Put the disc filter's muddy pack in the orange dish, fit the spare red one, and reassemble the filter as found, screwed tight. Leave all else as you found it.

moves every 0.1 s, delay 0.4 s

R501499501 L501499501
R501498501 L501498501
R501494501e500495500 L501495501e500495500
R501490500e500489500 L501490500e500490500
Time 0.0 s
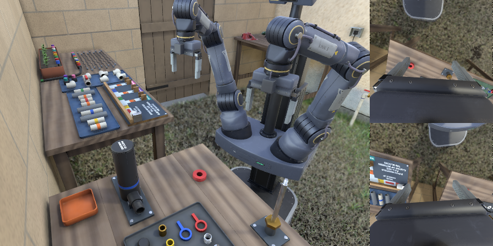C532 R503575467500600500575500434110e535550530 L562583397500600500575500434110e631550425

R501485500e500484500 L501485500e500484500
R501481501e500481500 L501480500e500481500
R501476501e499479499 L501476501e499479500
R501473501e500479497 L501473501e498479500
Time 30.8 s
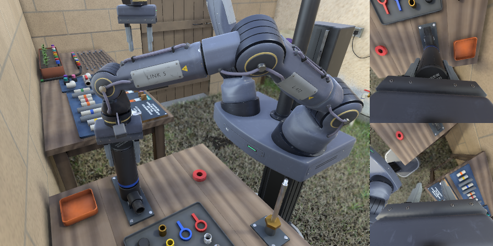C532 R466545438500600500400500501050e525490490 L460604370500600500405500467057e536524363

L499499501500446501500
L499499501500445501500
L499499500500444501500
L499499500500445501500
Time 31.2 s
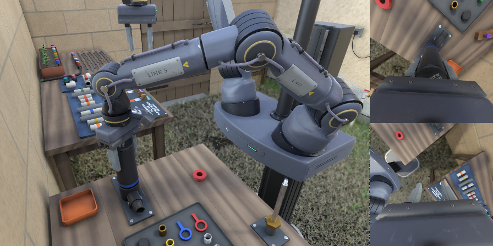C532 R466545438500600500400500501050e525490490 L461604370500600500461500408057e536522368

L499499500500445501500
L499499500500445501500
L499499499500444501500
L499499499500444501500
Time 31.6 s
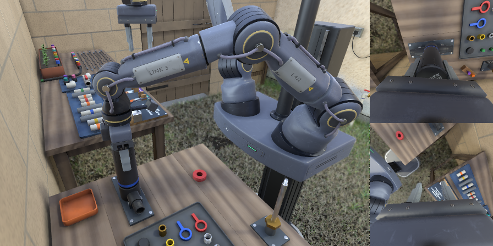C532 R466545438500600500400500501050e525490490 L461604370500600500541500409057e535521372

L500499499500445500500
L500499499500444500500
L500499499500445500500
L500498499500444500500
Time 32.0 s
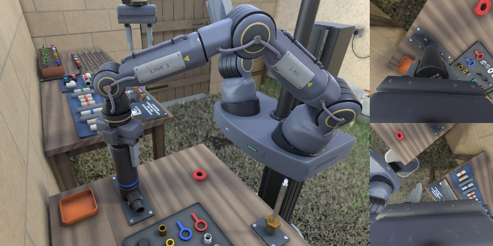C532 R466545438500600500400500501050e525490490 L460603370500600500595500468057e535520378

L501498499500444500500
L501497499500444500500
L501497499500447500500
L501497500500451500500
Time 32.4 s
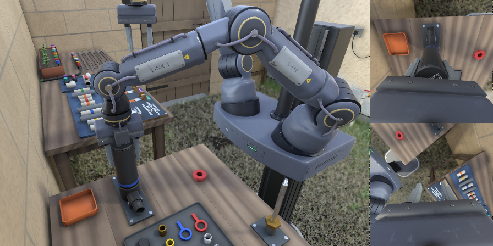C532 R466545438500600500400500501050e525490490 L460603370500600500588500547057e534520383

L501496500500461500500
L502497500500476500500
hold
L502500500
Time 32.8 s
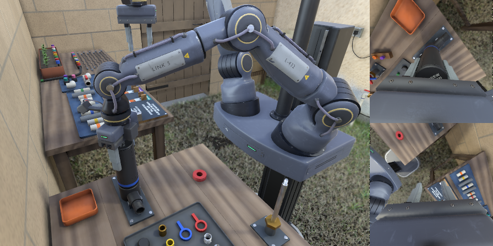C532 R466545438500600500400500501050e525490490 L460603370500600500526500597057e533521388

hold
L501498500
L501492500
L502484499
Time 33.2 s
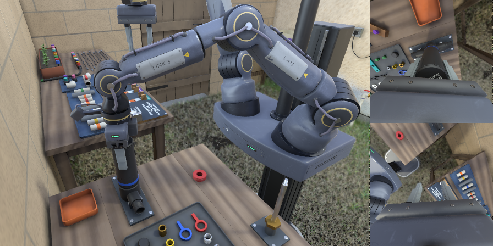C532 R466545438500600500400500501050e525490490 L460602370500600500488500599057e533521390

L502471500
L501460500
L502453500
L502451499
L505452497
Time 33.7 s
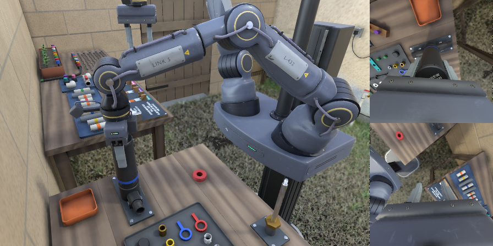C532 R466545438500600500400500501050e525490490 L460599370500600500488500599057e533520390

R501500498500500500496 L509456494
R501503492500502500500 L519464487
R501508484500504500500 L529475479e520478496
R500516472500506500500 L537482473e527474496
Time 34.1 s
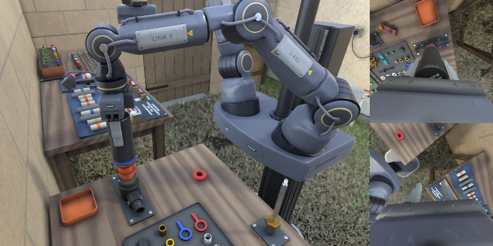C532 R466545438500600500400500501050e525490490 L460581370500600500488500599057e536516389

R498522461500508500500 L542484469e531473493
R497526453500510501500 L545486467
R498527452500510501500 L544487467
R498527451500510500500 L544487467
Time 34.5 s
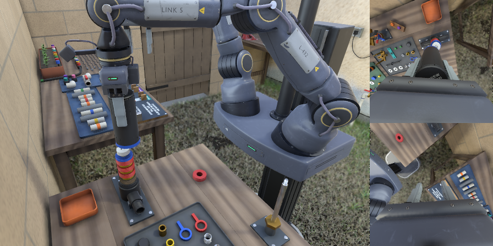C532 R466547435500600500400500503046e524490488 L467566365500600500488500599057e543509387

R498527452500511500500 L543487469
R497528452500511501500 L543487469
R497528452500511501500 L544486469
R497527453499510501500e484524460 L543486469
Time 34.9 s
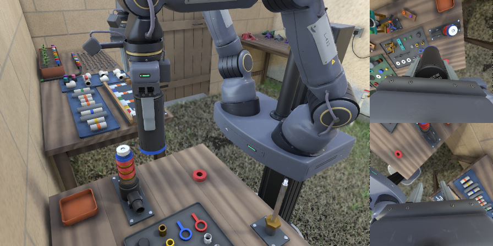C532 R464558416500600500401500517046e515493475 L485560351500600500488500599057e557498383

R497527453499510500500 L542487469
R497526455499510500500 L540488470
R497525457500509500500e503527451 L538488473
R498518468500507501500e511520458 L528491481
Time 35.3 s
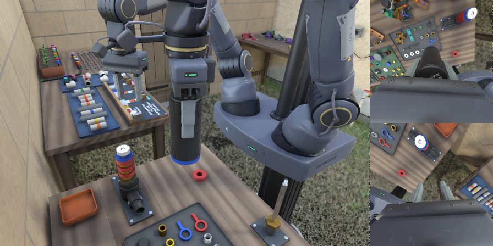C532 R462570395500600501406500533046e508500457 L503554337500600500488500599057e571491378

R500510479499504501500e510513471 L518494489
R499504492e505507487 L509496496
hold
R500499502
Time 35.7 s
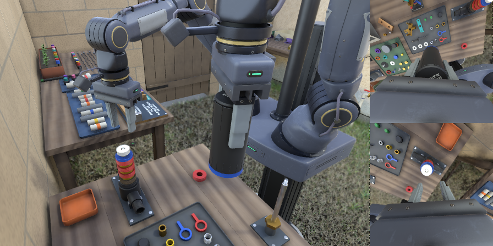C532 R460582375501600501412500547046e505512439 L520549323500600500488500599057e582489372

hold
hold
R501499501500501500500
hold
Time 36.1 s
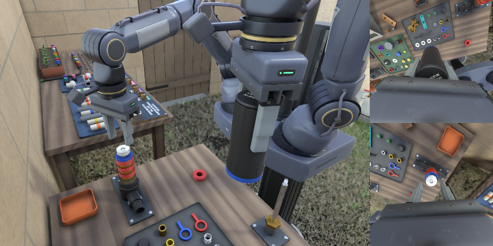C532 R460585369500600500413500550046e508516431 L525548320500600500488500599057e585488371

hold
hold
hold
R500500502
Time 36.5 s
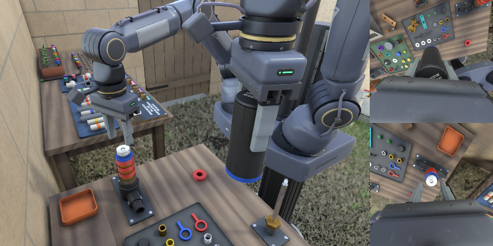C532 R460585369500600500414500550046e508516431 L525548320500600500488500599057e585488371

R500500503 L500499502
R500500503
R500499503
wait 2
R501502501
R501505501
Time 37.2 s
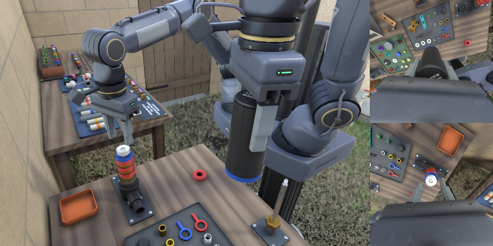C532 R460585370500600500414500550046e508515431 L524548320500600500488500599057e585488371

R501510501
R501516501
R501519501
R501519501
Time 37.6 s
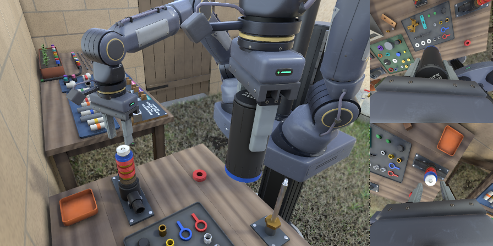C532 R460585370500600500414500550046e508515431 L524548320500600500488500599057e585488371

R501513501
R501507501
R500502501
hold
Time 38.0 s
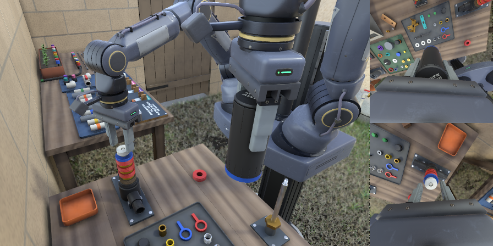C532 R460592370500600500414500550046e507517431 L524548320500600500488500599057e584488371

hold
R501499501500500500460
R501499501500500500460
R501499501500500500460
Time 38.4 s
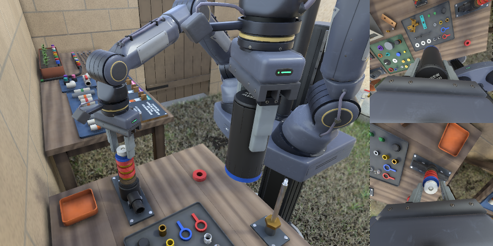C532 R460596370500600500414500551046e507518430 L524548320500600500488500599057e585488371

hold
R501499501499500500461
hold
R499499502500500501500
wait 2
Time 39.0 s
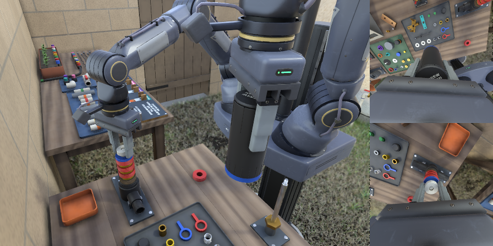C532 R460596370500600500414500550032e507518430 L524548320500600500488500599057e585488371

hold
hold
R500499502500482500500
R500499501500463500500
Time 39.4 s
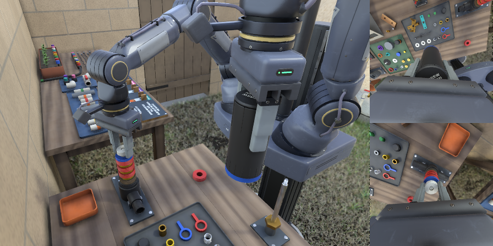C532 R460596370500600500414500550032e507517430 L525548320500600500488500599057e584488371

R500499502500451500500
R501499502500446500500
R500499502500445500500
R500499502500445500500
R500499502500444500500
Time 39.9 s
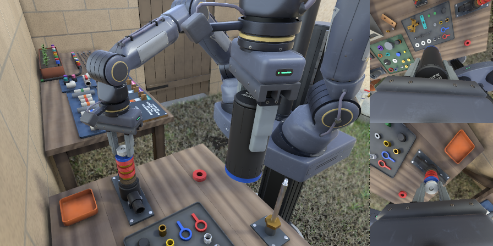C532 R460596369500600500402500517031e506518431 L524548320500600500488500599057e584488371

R500499501500444500500
R500499501500444500500e488507507
R500499501500445500500
R499499501500444500500
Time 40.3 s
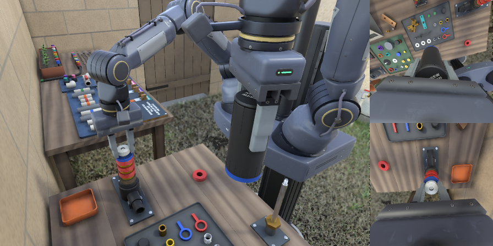C532 R460596369500600500420500441031e502518433 L524548320500600500488500599057e584488371

R499499501500444500500
R499499501500445500500
R499499501500444500500
R500499500500445500500
